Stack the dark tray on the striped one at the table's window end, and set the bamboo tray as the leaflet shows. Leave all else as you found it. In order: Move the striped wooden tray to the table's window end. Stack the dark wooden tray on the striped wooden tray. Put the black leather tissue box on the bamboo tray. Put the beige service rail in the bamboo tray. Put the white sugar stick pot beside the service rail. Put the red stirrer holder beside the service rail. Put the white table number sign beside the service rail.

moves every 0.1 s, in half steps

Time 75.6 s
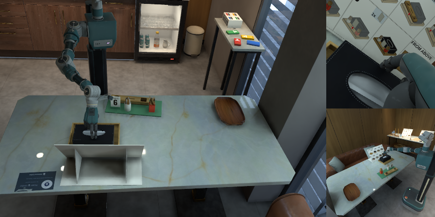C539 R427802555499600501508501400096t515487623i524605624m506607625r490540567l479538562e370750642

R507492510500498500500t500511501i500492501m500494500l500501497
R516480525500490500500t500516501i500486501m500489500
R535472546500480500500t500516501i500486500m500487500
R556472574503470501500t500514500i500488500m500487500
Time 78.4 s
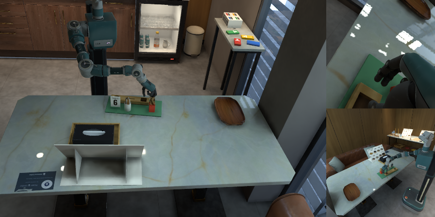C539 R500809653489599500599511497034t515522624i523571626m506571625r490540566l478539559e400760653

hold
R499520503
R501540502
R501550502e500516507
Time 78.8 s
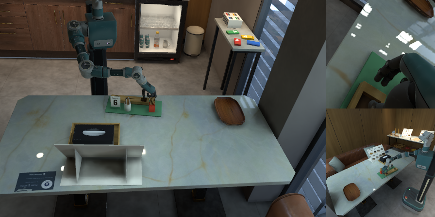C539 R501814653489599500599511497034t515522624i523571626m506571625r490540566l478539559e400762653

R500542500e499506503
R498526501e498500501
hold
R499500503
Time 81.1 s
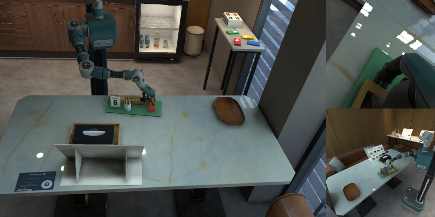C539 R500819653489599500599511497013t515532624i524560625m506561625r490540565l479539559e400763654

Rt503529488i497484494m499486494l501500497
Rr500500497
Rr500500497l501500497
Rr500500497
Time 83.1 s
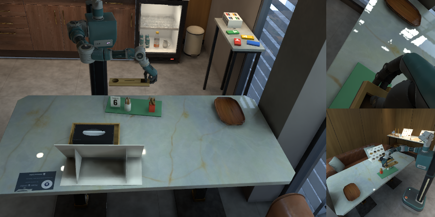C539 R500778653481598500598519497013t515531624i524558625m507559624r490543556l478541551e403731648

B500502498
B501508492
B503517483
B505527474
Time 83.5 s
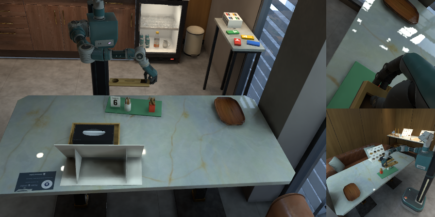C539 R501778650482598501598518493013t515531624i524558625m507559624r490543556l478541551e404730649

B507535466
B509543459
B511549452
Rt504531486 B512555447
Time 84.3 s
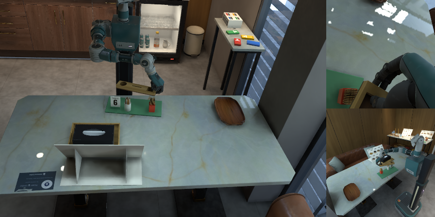C539 R512778625483598507591519464013t515531624i524558625m507559624r490543556l478541551e418731653

Rt505530487m498489496 B515563438
B514561441
B513557444
B511552449
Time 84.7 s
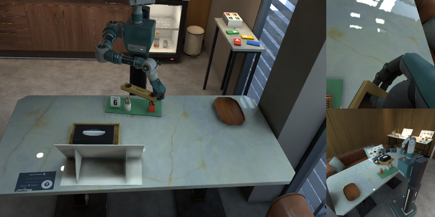C539 R514779612484598509585519450013t516531624i524559625m506559624r490543556l478541551e427731654

R498498504501500502500 B510546455
B508539462
B506531469
B504523477
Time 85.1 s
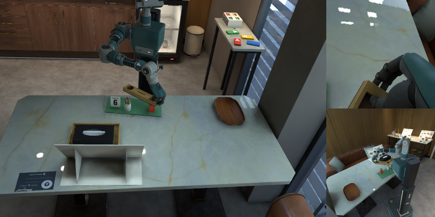C539 R514779600485598512578519440013t516531624i524559625m506559624r490543556l478541551e432731653

R498496504 B503514486
hold
hold
Rt503531486
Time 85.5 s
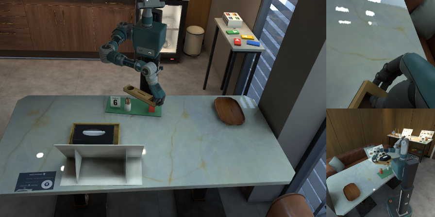C539 R514778599485598512577519439013t516531624i524559625m506559624r490543556l478541551e433730653

hold
hold
R500498500501502502500
R484488498501510502500
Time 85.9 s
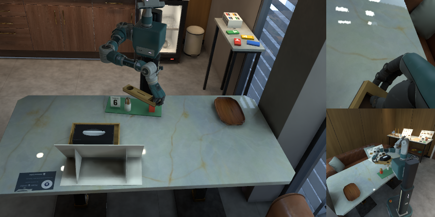C539 R513778599485598512576519438013t515531624i524559625m506559624r490543556l478541551e433730653

R465478497501520502500
R436480494500534500500
R414490489500546500500
R402496485501552502500
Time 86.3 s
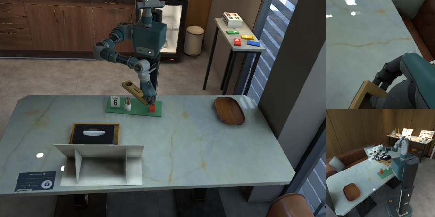C539 R499775597490598515556518419013t515531624i524559625m506559624r490543556l478541551e424728656

R402498485501554502500e442488524
R402502485503556501500e442490528
R400504487503556501500e447494528
R400504487501554502500e453494526
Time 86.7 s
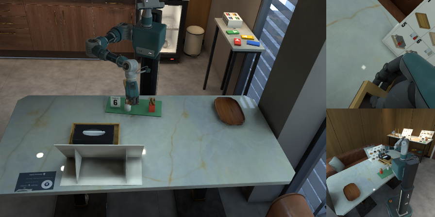C539 R477776593497598518519519404013t515531624i524559625m506559624r490543556l478541551e411727661

R402504485500554500500
R403508487501554502500
R403506487501556502500
R403504487501556502500
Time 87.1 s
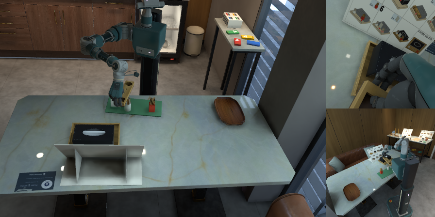C539 R456778590505598517479518404013t515531624i524559625m506559624r490543556l478541551e403726666

R403506487502554499500e476498518
R403506487500554500500e479500516
R403506487500556500500e484500513
R405506486500554500500e489500509
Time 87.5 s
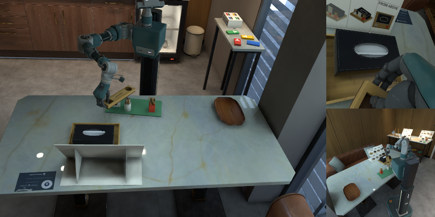C539 R435780586512598513443518420013t515531624i524559625m506559624r490543556l478541551e397726670

R403504487503554501500
R402504490503554501500
R404508489500554500500
R404510489500556500500
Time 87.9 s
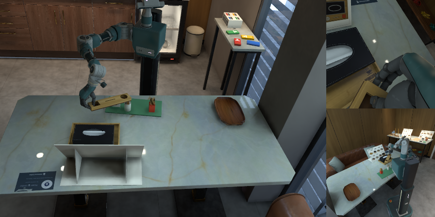C539 R414782583516598508416518449013t515531624i524559625m506559624r490543556l478541551e396727671

R404512489500556500500
R409520488500554500500e522510486
R414526489500550500500e524512482
R438530493498536501500
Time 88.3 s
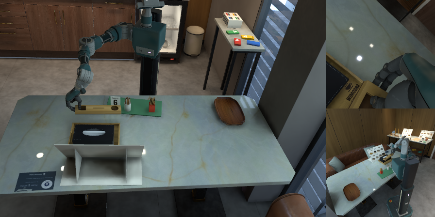C539 R394787580518598501403517484013t515531624i524559625m506559624r490543556l478541551e400729668

R465532497498522501500
R486520500
R497504502
hold
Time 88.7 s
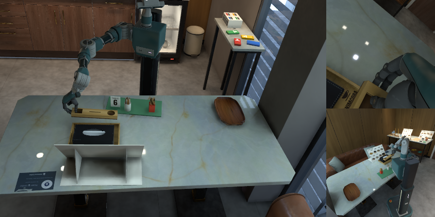C539 R391790579517599499402517490013t515531624i524559625m506559624r490543556l478541551e402732666

R504498502501500497500
hold
hold
R502496503499500498500
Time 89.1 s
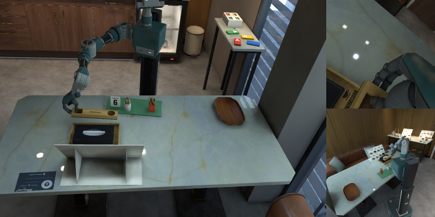C539 R391791579517598500402517490013t515531624i524559625m506559624r490543556l478541551e402732666

hold
R503506501501502497500
R505526497503504498500
R507544493505504497500
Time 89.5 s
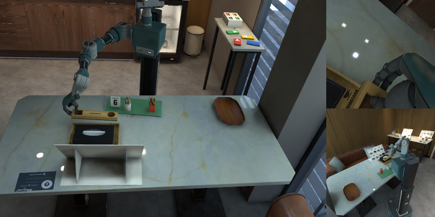C539 R391795579518598500402518492013t515531624i524559625m506559624r490543556l478541551e404734665

R507552488
R505554489
R503554493
R503556498
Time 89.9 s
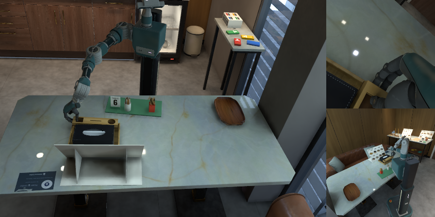C539 R391807576519598501402519493013t515531624i524559625m506559624r490543556l478541551e412740661

R503556501498500501500
R504544502499500506500
R505526504499500513500
R507510503499500517500
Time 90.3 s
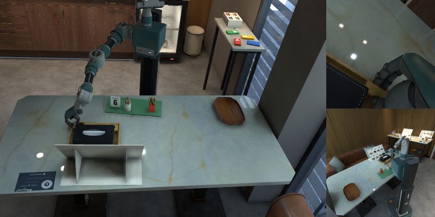C539 R391815576512599501401512493012t515531624i524559625m506559624r490543556l478541551e417746660

R506504506499500520500
R506500506499500520500
R506500506498502518500
R505500504498502518500
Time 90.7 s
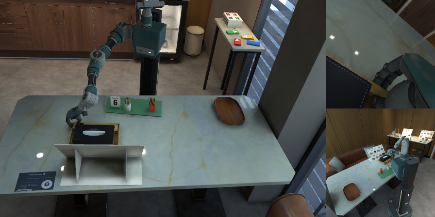C539 R392816576498600499400498493012t515533623i524560625m506560625r490543556l478541551e417747660

R507502503499500517500t503529487i497485494m500488494
R506500501499500513500
R504498502
R501496504499500503500t503527488i496483493m499486493
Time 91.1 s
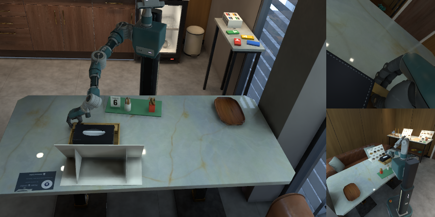C539 R392817576491600499401491493012t515534623i524561625m507561625r490543556l478541551e419748659

hold
hold
hold
Re508496495
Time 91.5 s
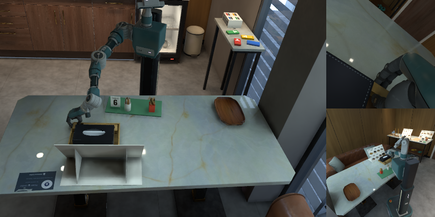C539 R392817576490600499401490493012t515534623i522561625m506561625r490543556l478541551e418748659

R503498505
hold
hold
Rt503526489m499485493
R502498503501500502500
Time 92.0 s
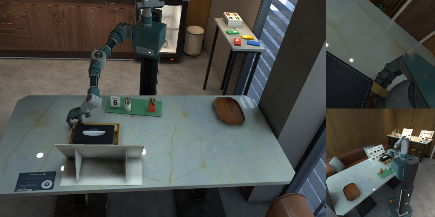C539 R392817576490600499401490493012t515534623i522561625m506561625r490543556l478541551e418747659

R502500503t502520493i499487496m500489495
Rt501507498i500496499m501496499
Rt500499500i500501500m500501500
Rt500499500i499501500m500501500
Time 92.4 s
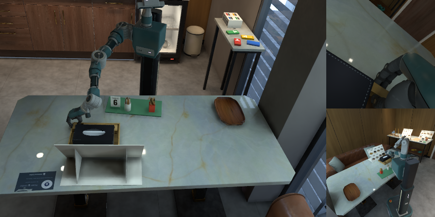C539 R392817576490599499401490493014t515533623i523562626m506562626r490543556l478541551e419747659

Rt500499500i499502500m500502500
Rt500498500i500502500m500502500
Rt500495500i500505500m500506500r500499501l500499501
Rt500492500i501507499m500507499r500499502l501498503
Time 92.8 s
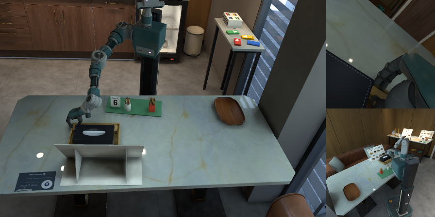C539 R392817576490599499401490493020t515530623i522565626m506565626r490543556l478541551e419747659

Rt500493501r500498506l501498505
Ri501503500r500499504l500499504
Rr500499506
Rr500499505l500500502
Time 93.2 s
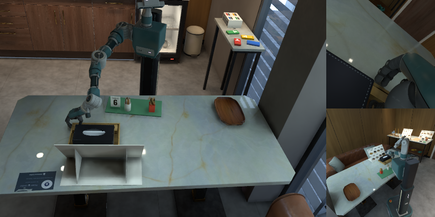C539 R392817576490599499401490493032t514523624i523570625m506571625r490541561l478539556e419747659

hold
Rl501500502
hold
R502494503t501498500i501503500m500502500r500500501l500500502
R503472505500498500500t501492500i501508500m500508500l500500502
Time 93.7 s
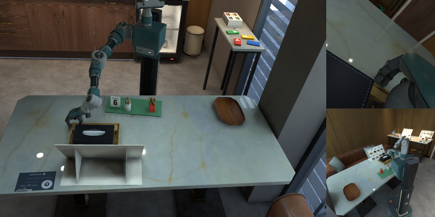C539 R392817576490599499401490493032t514523624i523570626m506571625r490540566l479539558e419747659

R509452506500494500500t500487500i500513500m500513500
R524450518500484500500t500486500i500513500m500513500
R539460530499472498500
R550468539501462497500e426460541
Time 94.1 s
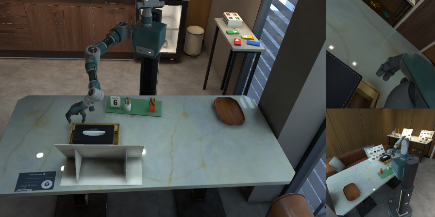C539 R396808579490599498402490482061t515509625i524585626m506585625r490540566l479539560e406740664

R561474546502454499500
R569476550502448499500
R572478551502444496500
R572478551502444496500
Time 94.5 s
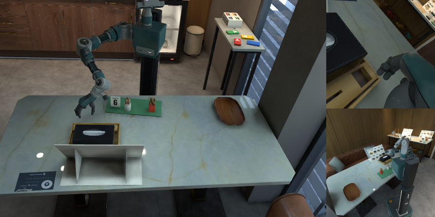C539 R409802589493600495415491448064t515507624i524586626m506586625r490540566l479539560e393733674

R572480551503444498500
R572480551503446498500
R572480551503446498500
R572480551503446498500
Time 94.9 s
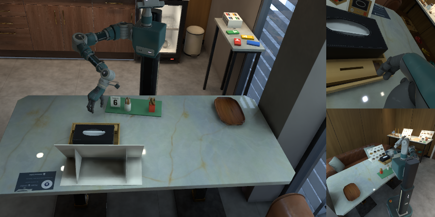C539 R424798600496600495443494418064t515507624i524586626m506586625r490540566l479539560e385730682

R571478549503444498500e481476529
R571478549503444498500e482474527
R571480549503446498500e483478525
R570482552503446501500e485484522
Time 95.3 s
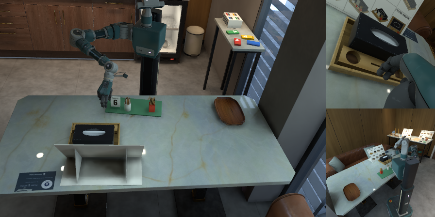C539 R439794611499600496480496402064t515507624i524586626m506586625r490540566l479539560e381725687

R569478550503446501500e491484515
R571480549504446499500e493484512
R573486550504446499500e497484507
R571488549503446501500
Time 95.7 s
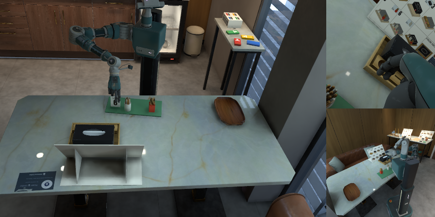C539 R453790622500600498520498402064t515507624i524586626m506586625r490540566l479539560e380722690

R570492548503448501500
R562504543503454501500
R544516531503468501500
R525522520502480499500
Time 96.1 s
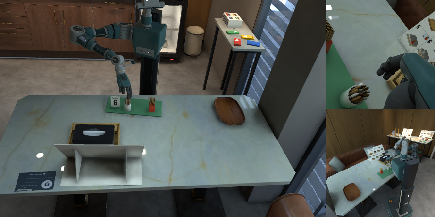C539 R465791631499600499550500414064t515507624i524586626m506586625r490540566l479539560e381721687

R513514508
hold
R503498501
hold
hold
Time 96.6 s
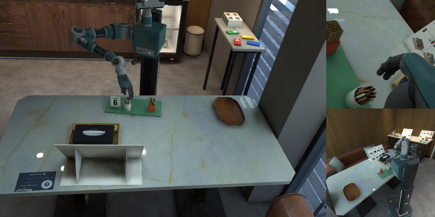C539 R467792632500600500554500416064t515507624i524586626m506586625r490540566l479539560e381722687

hold
R502500499
hold
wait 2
R507520503
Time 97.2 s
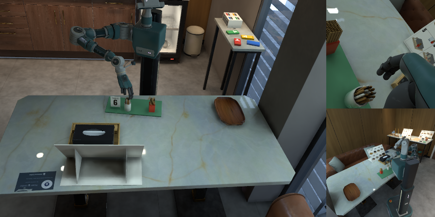C539 R467792631500600500554500416064t515507624i524586626m506586625r490540566l479539560e381722687

R509540503e507522488
R507560500e507532486
R504570499
R501564502
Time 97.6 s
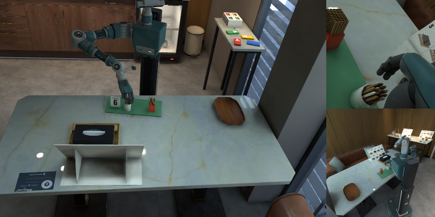C539 R468804631500600500554500416064t515507624i524586626m506586625r490540566l479539560e383729684

R501548502
R501524502
hold
hold
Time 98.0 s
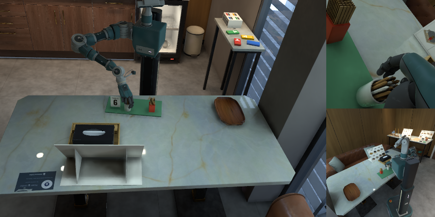C539 R468811631500600500554500416064t515507624i524586626m506586625r490540566l479539560e383734684

R503498501
Rt500503500i500498500m500497500
Rt500505500i500496500m500495500
Rt500505500
Rt500505500i500496500m500495500
Rt500504500i500495500m500495500
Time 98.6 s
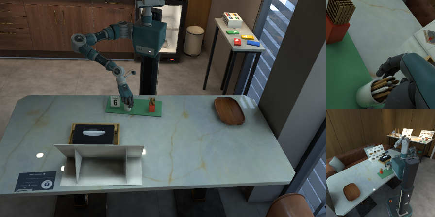C539 R468810631500600500554500416054t515512624i524582626m506581625r490540566l479539560e383734684

Rt500504500m500495500
Rt500504500i500495500m500495500
Rt500504500i500495500m500495500
Rt500504500i500494500m500495500
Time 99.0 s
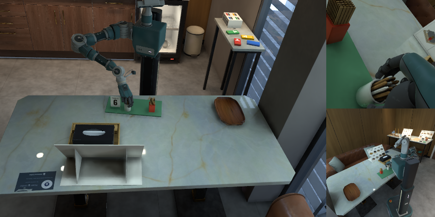C539 R468810631500600500554500416043t515517625i524576626m506574625r490540566l479539560e383734684

Rt500504500i500494500m500495500
Rt500504500i500494500m500501500
Rt500503500i500498500m500499500
Rt500509499i499496499m500496499r500500498l500500498
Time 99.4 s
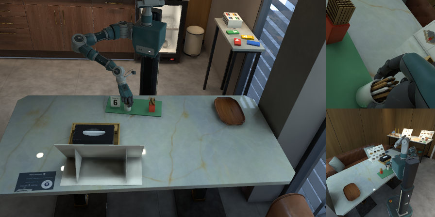C539 R468810631500600500554500416040t515518625i524572626m506574625r490540566l479539560e383734684

Rt501513497i499494498m500493498r500500497
Rl501500497
Rt501513497i499492498m500492498r500500497
Rr500500497l501501497
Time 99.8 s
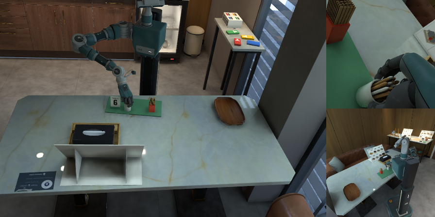C539 R468810631500600500554500416037t515520624i524572625m506572625r490540563l479539557e383734684

Rt501513498i499492499
Rr500500497l500500498
R503496501r500500497l500500498
R499484496501506502500
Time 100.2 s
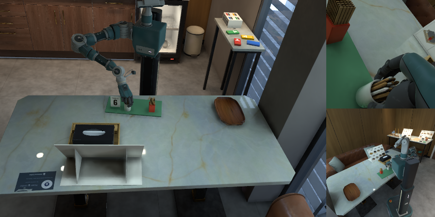C539 R467810631500600500553500415037t515519624i524571626m506572625r491540559l479540554e383734684

R496470486501516502500r500501497l500501498
R490470471500532500500
R485478459500544500500t501515497l500501498
R481486453500552500500t501517497i499492498m499492498r499501499
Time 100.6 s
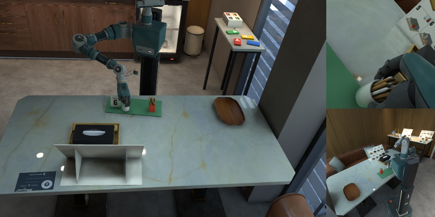C539 R465805624500600501530501405037t515519624i524571626m506572625r491541557l479541551e384733683

R480488451498554501500t502518496i499491498l500501499e521504474
R480488451498554501500t502519496m500491497r499502499
R481486450498554501500
R481484450500554500500
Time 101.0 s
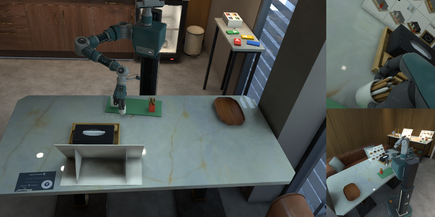C539 R460803613500600500490500401037t515519624i524571626m506571625r490543556l478542551e390735677

R481486453500554500500
R481488453498552501500e536498467
R481488450498552501500
R481486450500554500500
